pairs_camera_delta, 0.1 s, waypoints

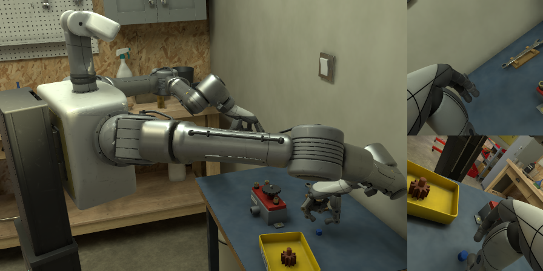R 327 242 1113, -3 92 39, -94 -15 29, 12, tips 16 31 122, 18 70 124, 7 47 80, -11 43 71. L 144 30 1348, 4 93 37, -96 14 -23, 67, tips 12 -9 134, 26 -92 136, 7 -92 136, -11 -44 71. Base. Camera 692, -4 -93 -37

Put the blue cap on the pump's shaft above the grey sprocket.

R: position x=+0 y=+0 z=-1 rotation rx=+0.0 ry=+0.0 rz=-0.1 grip=-1 thumb thumb_x=+0 thumb_y=+0 thumb_z=+0 index index_x=+0 index_y=+0 index_z=+0 middle middle_x=+0 middle_y=-1 middle_z=-1 ring ring_x=+0 ring_y=+0 ring_z=+0 | L: position x=-45 y=-66 z=+123 rotation rx=+0.1 ry=+0.5 rz=+0.7 grip=+1 thumb thumb_x=+1 thumb_y=+0 thumb_z=+0 index index_x=+0 index_y=+0 index_z=+0 middle middle_x=+1 middle_y=+0 middle_z=+0 ring ring_x=+0 ring_y=+0 ring_z=-1 | base forward=+0 left=+0 turn_left=+0.0
